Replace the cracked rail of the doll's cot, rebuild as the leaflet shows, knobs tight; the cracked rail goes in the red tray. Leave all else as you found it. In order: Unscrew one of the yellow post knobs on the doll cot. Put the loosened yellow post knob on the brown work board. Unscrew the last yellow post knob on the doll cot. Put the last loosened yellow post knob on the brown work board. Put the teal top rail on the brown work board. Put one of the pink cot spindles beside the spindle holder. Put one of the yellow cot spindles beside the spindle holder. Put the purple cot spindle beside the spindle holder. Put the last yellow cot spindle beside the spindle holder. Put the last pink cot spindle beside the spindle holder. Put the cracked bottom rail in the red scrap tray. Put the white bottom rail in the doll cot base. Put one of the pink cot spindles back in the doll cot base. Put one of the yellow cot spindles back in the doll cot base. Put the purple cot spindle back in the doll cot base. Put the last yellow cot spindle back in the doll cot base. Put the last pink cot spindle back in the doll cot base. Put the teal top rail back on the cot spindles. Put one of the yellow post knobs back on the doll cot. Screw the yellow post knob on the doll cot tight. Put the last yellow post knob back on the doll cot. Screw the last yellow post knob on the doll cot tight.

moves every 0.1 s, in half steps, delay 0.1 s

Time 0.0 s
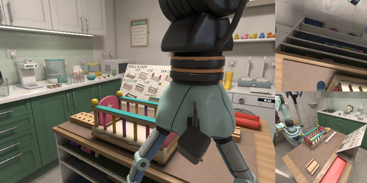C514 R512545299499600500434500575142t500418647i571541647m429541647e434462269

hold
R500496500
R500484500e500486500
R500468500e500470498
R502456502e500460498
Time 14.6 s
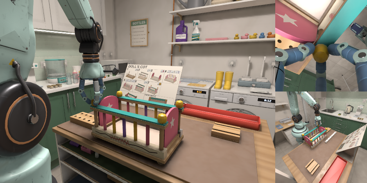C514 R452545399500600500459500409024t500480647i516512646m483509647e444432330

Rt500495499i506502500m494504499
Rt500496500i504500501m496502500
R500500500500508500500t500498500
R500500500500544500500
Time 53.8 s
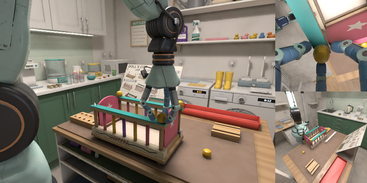C514 R512545361499600499600501494036t500474647i522513647m477513647e451432326

R500500500502610500500
R500500500500612500500
R500500500500614500500
R500500500500610500500
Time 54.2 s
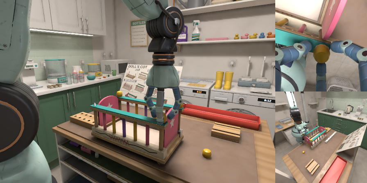C514 R512545361499600500563500422036t500474647i522513647m477513647e451432326

R500500500500612500500t500502500i499499500m501499500
R500500500500612500500t500505500i495497500m504497500
R500500500500614500500t500505500
R500500500500612500500t500505500i495498500m504498500
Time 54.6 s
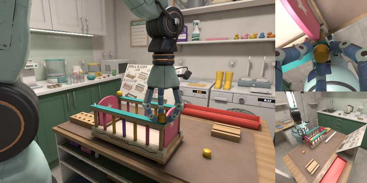C514 R512545361499600500484500401030t500477647i520511647m479512647e451432326

R500500500500610500500t500505500i495497500m505498500
R500500500500554500500t500506500i499500500m505498500
R500500500500462500500t500501499i498499499m501499499
R500500500500406500500t500506497i492495496m506495496
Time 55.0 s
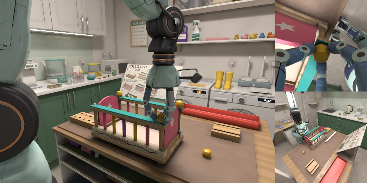C514 R512545361499600500437500422024t500481648i518511648m483510647e451432326

R500500500500390500500t500511494i485491492m513492493
R500500500500386500500t500514493i482488490m517491491
R500498500500386500500i484489491
R500498500500388500500i484488491
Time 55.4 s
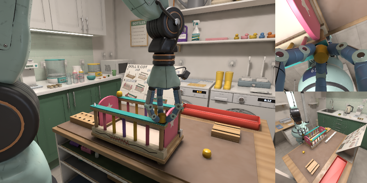C514 R512546361499600500514500401021t500482646i516510647m484509646e452432326

R500498500500388500500
R498498500500388500500i485488491
R498498500500388500500
R500498500500390500500
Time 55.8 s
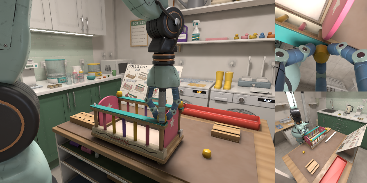C514 R512545361499600500583500444021t500482646i516510647m484509646e452432326

R500498500500388500500
R500498500500388500500
R498500502500388500500
R498500502500386500500
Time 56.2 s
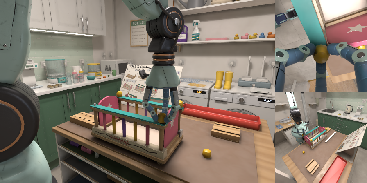C514 R512545361500600500597500523021t500482646i516510647m484509646e451432326

R500498500500386500500
R500498500498388500500
R498500500498388500500
R498500500500390500500t500513494i485487491
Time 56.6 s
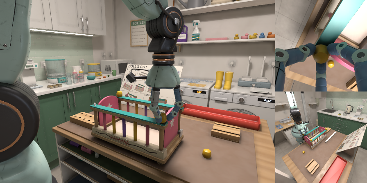C514 R512545361500600499547501588021t500482646i516510647m484509646e451432326

R500498500500388500500
R500500500498386500500
R498500500498386500500
R498500500500386500500
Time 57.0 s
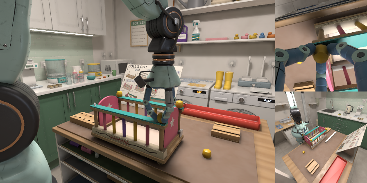C514 R512545361500600499467500594021t500482646i516510647m484509646e451432326

R500500500500388500500
R500500500500388500500
R500500500500388500500t500512494i486488491m514492492
R500500500500386500500t500506498i493494497m507496497
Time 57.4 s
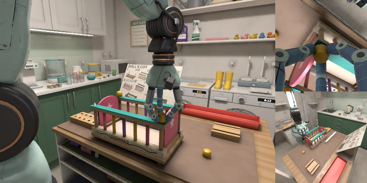C514 R512545361499600500408500538021t500481646i516509646m484509646e452432326

R500500500500388498500t500499500i500501500m499500500
R500500500500418498500t500498500i502501500m498501500
R500500500500462500500t500496500i503502500m496502500
Rt500495500i506502500m495503500
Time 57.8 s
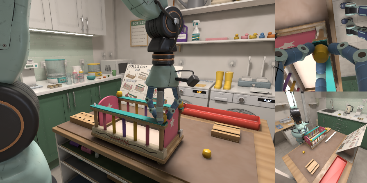C514 R512545361500600500404500471026t500479647i518511647m482510646e451432326

Rt500495500
Rt500497500i503501500
Rt500499500
R500498500
R500496500500528500500
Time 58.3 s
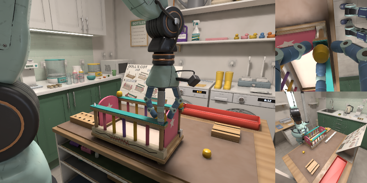C514 R512545361500600500405500470036t500474647i523513647m478512646e451432326

R500498500500570500500
R500500500500596500500
R500500500500604500500
R500500500500604500500
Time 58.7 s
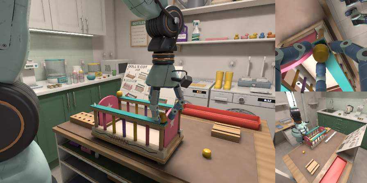C514 R512545361500600500401500513036t500474647i523513647m478513646e451432326

R500500500500604500500
R500500500500604502500
R500500500500604502500
R500500500500604500500
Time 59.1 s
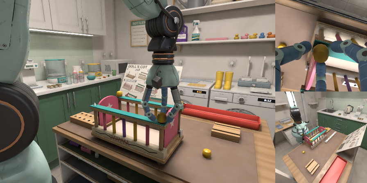C514 R512545361500600500439500579036t500474647i523513647m478513646e451432326

R500500500500604500500
R500500500500604500500
R500500500500602500500
R500500500502602500500
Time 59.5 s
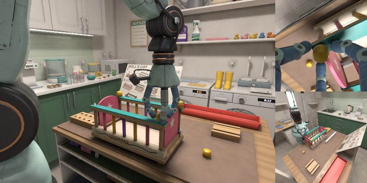C514 R512545361499600499513501599036t500474647i523513647m478513646e451432326

R500500500502604500500
R500500500500604500500
R500500500500602500500
R500500500500606500500
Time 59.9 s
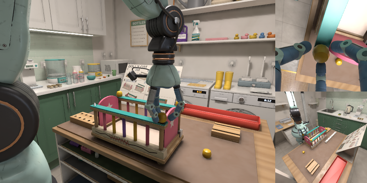C514 R512545361500600500578500562036t500474647i523513647m478513646e451432326

R500500500500606500500
R500500500502602500500
R500500500502604500500
R500500498500604500500
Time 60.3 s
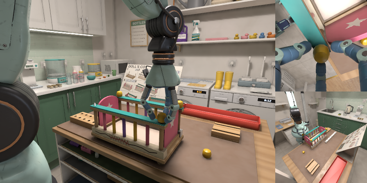C514 R512545361500600500599500488036t500474647i523513647m478513646e451432326

R500500500500604500500
R500500500500604500500
R500500500502604500500
R500500500502604500500
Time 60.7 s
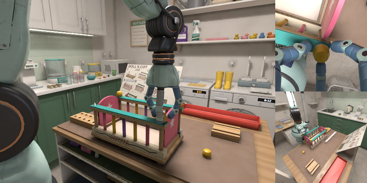C514 R512545361500600500562500422036t500474647i523513647m478513646e451432326

R498500500500604500500t500502500i498499500m501500500
R500500500500606500500t500505500i495497500m504498500
R500500500500604500500t500505500
R500500500500604500500t500505500i495497500m504498500
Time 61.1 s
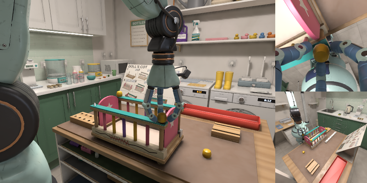C514 R512545361500600500489500401033t500476647i521512647m479512646e451432325

R500500500500604500500t500505500i495497500m504498500
R500500500500548500500i499500499m504498500
R500500500500462500500t500502499i498499499m500499500
R500500500500406500500t500506497i491495496m506496497
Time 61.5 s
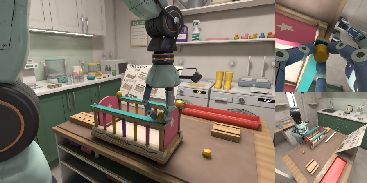C514 R512545361500600500433500426024t500480648i518510648m483511647e451432325

R500500500500390500500t500511495i485491493m512493494
R498500500500386500500t500514493i482488490m516491491
R498498500500388500500m516492491
R498498500500390500500
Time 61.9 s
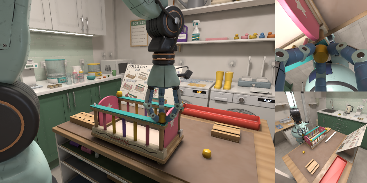C514 R512545360500600500503500400022t500481647i516510647m484509646e451432326

R498498500500388500500
R498498500500388500500i484488490m515492492
R498498500500388500500
R498498500500388500500
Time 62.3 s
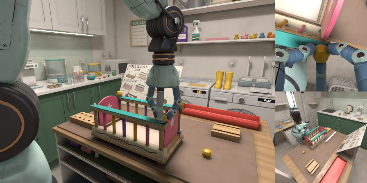C514 R512545361500600500576500435021t500482646i516510647m484509646e451432326

R498498500498388500500
R498498500498388500500
R498498500500386500500
R500498498500388500500
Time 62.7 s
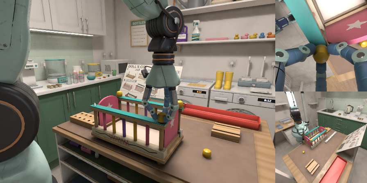C514 R512545361500600500599500513021t500482646i516510647m484509646e451432326

R500498500500388500500
R500498500498390500500
R500498500498388500500
R500498500500388500500i485487491
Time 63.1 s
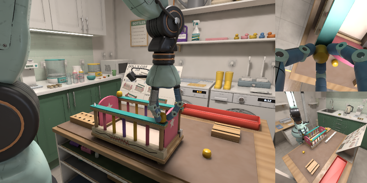C514 R512545361499600500557500582021t500482646i516510647m484509646e451432326

R500500500500386500500
R500500500500390500500
R500498500500388500500
R500500500500388498500
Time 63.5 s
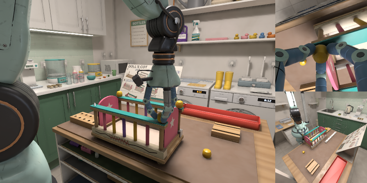C514 R512545361499600500477500597021t500481646i516509646m484509646e451432326

R500500500500388498500
R500498500498388498500
R500500500498388500500t500512494m515493492
R500500500500388500500t500506498i493494497m507497497
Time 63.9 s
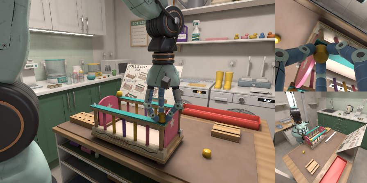C514 R512545361500600500412500548021t500481646i516509647m484509646e451432326

R500500500500390500500t500499500i500501500m499500500
R500500500500416500500t500498500i502501500m498501500
R500500500500460500500t500496500i504502500m496502500
Rt500495500i506503500m495503500
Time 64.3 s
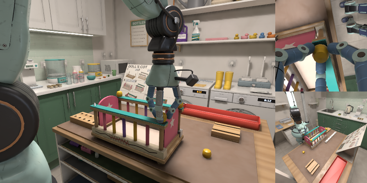C514 R512545360500600499403499474025t500479647i518510647m482509646e451432326

Rt500495500i504503500
Rt500498500
hold
R500498500
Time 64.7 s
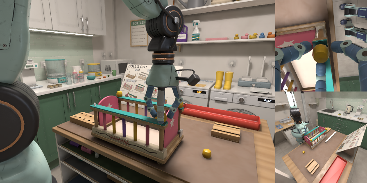C514 R512545360500600500404500470036t500474647i523513647m478512646e451432326

R500498500500530500500
R500498500500574500500
R500500500500602500500
R500500500500612500500
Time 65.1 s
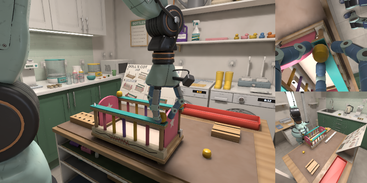C514 R512545360500600499400500506036t500474647i523513647m477512646e451432325

R500500500500612500500
R500500500500610500500
R500500500500614500500
R500500500500612500500
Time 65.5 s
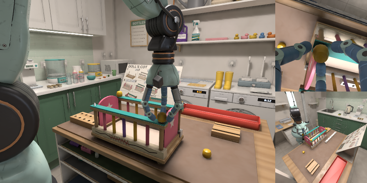C514 R512545360500600499437500578036t500474647i523513647m477512646e451432326

R500500500500612500500
R500500500500610500500
R500500500500610500500
R500500500500612500500
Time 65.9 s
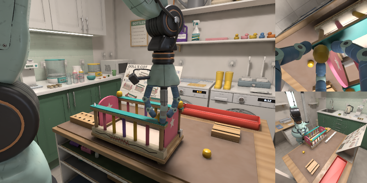C514 R512545360499600499516501599036t500474647i523513647m477512646e451432326

R500500500502610500500
R500500500502612500500
R500500500500612500500
R500500500500612500500t500501500i498499500m501500500
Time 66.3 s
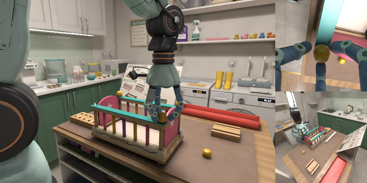C514 R512545360499600500584501554036t500474647i523513647m477512646e451432325

R500500500500610500500t500505500i495497500m504498500
R500500500500612500500t500505500
R500500500500614500500t500505500i495497500m504498500
R500500500500610500500t500505500i495497499m504498500
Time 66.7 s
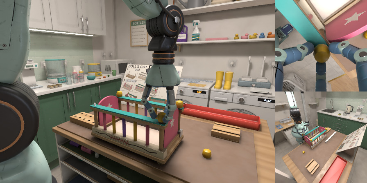C514 R512545360499600500597501474027t500479647i519511647m481511646e451432326

R500500500500554500500t500503500i499499499m504498500
R500500500500462500500t500501500i497499499m501500500
R500500500500406500500t500506497i491496496m506496497
R500500500500392500500t500510495i486492493m512494494
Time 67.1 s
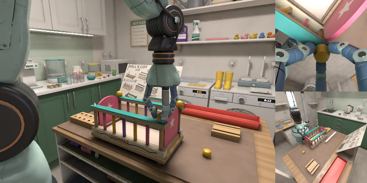C514 R512545361499600500593501462024t500480647i518510647m482510647e451432326

R500500500500388500500t500514493i483489490m516491491
R500498500500388500500i484488491m516493492
R500498500500386500500m516493492
R500498500500388500500
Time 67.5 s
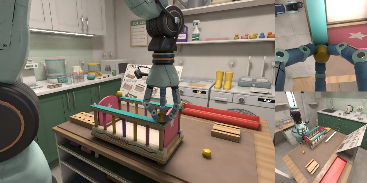C514 R512545360499600499590501544021t500482646i516510646m483508646e451432326

R500498500500390500500
R500498500500390500500
R500498500500388500500
R500498502500386500500i486487491m517494491
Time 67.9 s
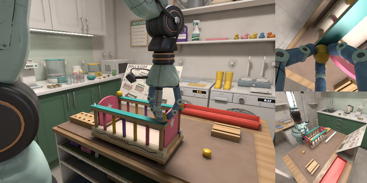C514 R512545360499600500529501596021t500482646i516510646m483508646e451432326

R498498502500388500500
R498498500500388500500
R498498500500388500500
R498498500500388500500
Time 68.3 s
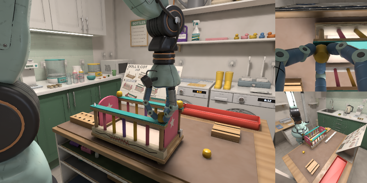C514 R512545360499600500448500585021t500482646i516509646m483508646e451432326

R498498500500388500500
R498498500500388498500m516495492
R496498500500386498500
R496498500498390500500
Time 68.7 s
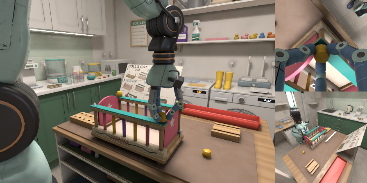C514 R512545361500600500402500518021t500482646i516509646m484509646e451432326

R498498498498418500500
R498494498500462500500
hold
hold
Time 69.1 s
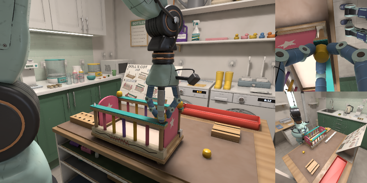C514 R512545361500600500405500470021t500482646i517509647m484509646e451432325

hold
R500498500
Rt500510496i489490494m512496495
R500498498t500503498i496497498m504498498
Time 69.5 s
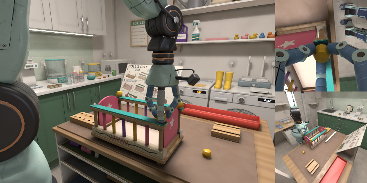C514 R512545361500600500405500470021t500482646i517509647m484509646e451432325

Rt500499500i501501500m499500500
Rt500497500i503501500m497502500
R500500500t500495500i504502500m496503500
Rt500494500i505503500m495504500
Ri503502500m497502500
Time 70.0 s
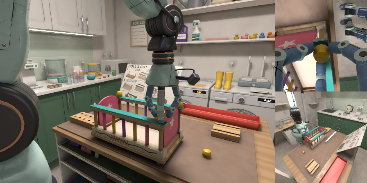C514 R512544360500600500404500470030t500477646i520511647m480511646e451432325

Rt500498500
R500500500500508500500
R500500500500546500500
R500500500500588500500
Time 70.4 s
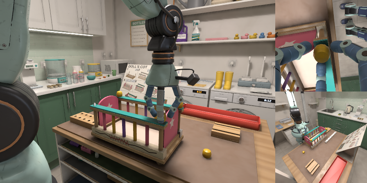C514 R512545361500600500403500477035t500474646i523513647m478513646e451432325

R500500500500606500500
R500500500500610500500
R500500500502610500500
R500500500502612500500
